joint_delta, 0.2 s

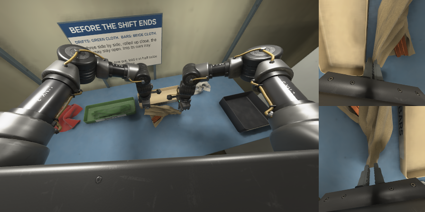R joints 85 21 -112 101 -68 -9 67, 481 -163 56, 0 0 -100, 98 19 0, 13. L joints 87 4 -117 83 -62 0 83, 515 59 46, 0 0 -100, -100 -6 0, 2. Torso joints 838. Base. Head -3 57. Camera 120 -4 670, 54 -3 -84, -5 -100 0

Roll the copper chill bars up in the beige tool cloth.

R494497498490504497494497 L497501481499519500442499 B500500500
